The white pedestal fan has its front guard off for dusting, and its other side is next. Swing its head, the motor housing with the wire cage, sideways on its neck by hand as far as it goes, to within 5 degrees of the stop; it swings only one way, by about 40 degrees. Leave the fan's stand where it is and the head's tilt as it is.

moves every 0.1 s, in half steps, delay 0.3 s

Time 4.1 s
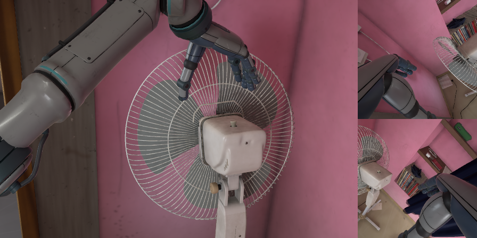C532 R517616468500600500587500550093t515490622i521603619m504605623r487605619l472601598e444603395 L459609569500600500413500450093t515510622i521397619m504395623r487394619l472398598e374617575

hold
R489508506497494497500
R471522518494486493500
R454534531491478492500
R442542538488472488500
R437548541486470487500
R436550542486468487500e499506487
R438550543486468487500e504506491
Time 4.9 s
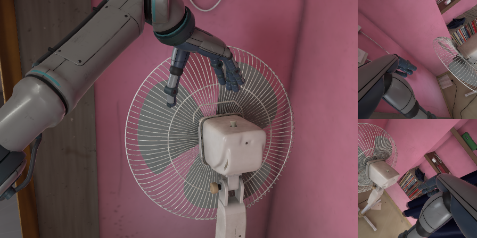C532 R508623474508600494578498563093t515490622i521603619m504605623r487605619l472601598e442604391 L459609569500600500413500450093t515510622i521397619m504395623r487394619l472398598e374617575

R441552542486470487500e503504497
R443552543486470487500
R442552545486468487500
R441554547487468486500
R445556546488468486500
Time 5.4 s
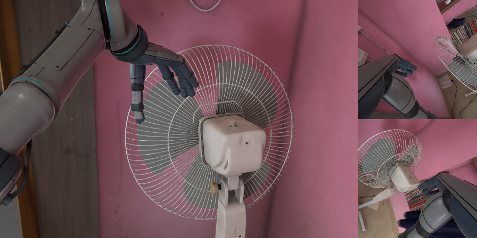C532 R492637485524596485556499583093t515490622i521603619m504605623r487605619l472601598e442604390 L459609569500600500413500450093t515510622i521397619m504395623r487394619l472398598e374617575

R447556547488468488500
R449558548486468487500e514498534
R451558549486468487500e516498539
R453558549486468487500e515496546
R455560548486470487500e513496551
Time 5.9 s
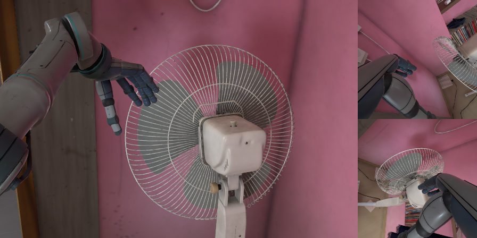C532 R477652498542589482529506596093t515490622i521603619m504605623r487605619l472602598e443603397 L459609569500600500413500450093t515510622i521397619m504395623r487394619l472398598e374617575

R459562550487470486500e513500556
R463562552488468486500
R467562553488468488500
R473562554486468487500
R477564555487468486500
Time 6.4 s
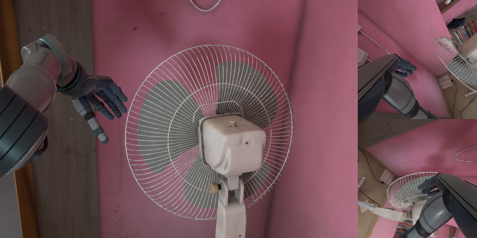C532 R466668512558580485501517599093t515490622i521603619m504605623r487605619l472602598e447602412 L459609569500600500413500450093t515510622i521397619m504395623r487394619l472398598e374617575

R482566558487468486500e520526571
R488566558487468486500
R497558549489472489500
R501546539492478492500
R501528524496486494500
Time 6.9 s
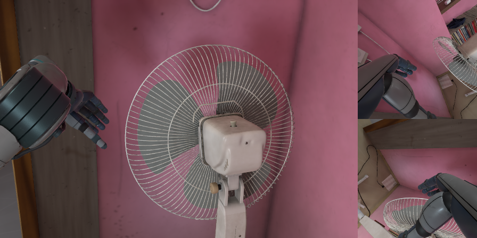C532 R461685528571570494476532591093t515490622i521603619m504605623r487605619l472602598e451607432 L459609569500600500413500450093t515510622i521397619m504395623r487394619l472398598e374617575

hold
hold
R503500499500500500500
hold
hold
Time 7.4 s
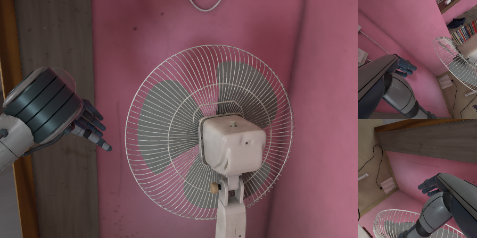C532 R461692534574567499467537587093t515490622i521603619m504605623r487605619l472602598e452611438 L459609569500600500413500450093t515510622i521397619m504395623r487394619l472398598e374617575

R516500498
R544504495500498500500e520518483
R560506497e528524481
R560506502e523522488
R548502499e515516489
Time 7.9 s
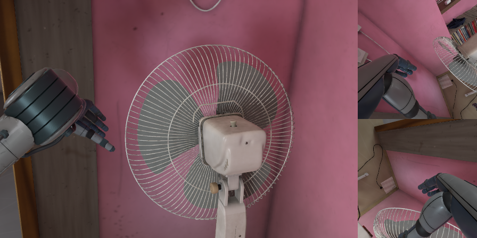C532 R465692533574567500467538586093t515490622i521603619m504605623r487605619l472602598e454613437 L459609569500600500413500450093t515510622i521397619m504395623r487394619l472398598e374617575

R531498489
R518490479500498500500
R507486468500496500500
R505482458497494501500
R505480448497490503500
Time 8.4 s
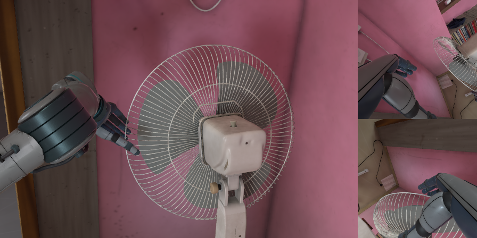C532 R476692531574567500466538586093t515490622i521603619m504605623r487605619l472602598e458616432 L459609569500600500413500450093t515510622i521397619m504395623r487394619l472398598e374617575

R507476442496488505500r500498501e511504429
R512474436496488505500e510510421
R517474435496488505500r500497501l499498501e505512422
R521472435494488504500r499497501e501516422
R525474441494488504500
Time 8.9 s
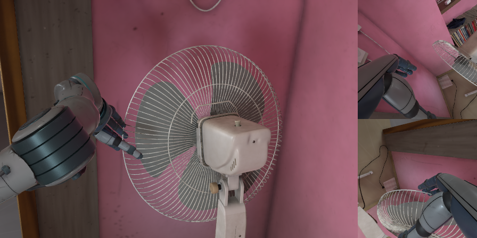C532 R477687518572569506456539581093t515490622i521603619m504606623r488608619l472603598e460616415 L459609569500600500413500450093t515510622i521397619m504395623r487394619l472398598e373617575

R527476446496490505500r499497501l500497502
R527478451497492503500
R526482459497492503500r499496501
R525484467497494503500l499498501
R522488474497496503500
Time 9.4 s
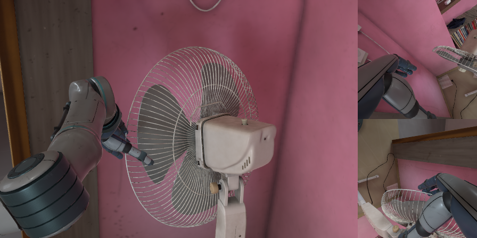C532 R482680502569571512445540573093t515490622i521603619m504605623r488606619l472602598e460621396 L459609569500600500413500450093t515510622i521397619m504395623r487394619l472398598e374617575

R519492482497498501500
R514496488
R509498493r500498501
R508498497500500500500l499498501
Rr500497502
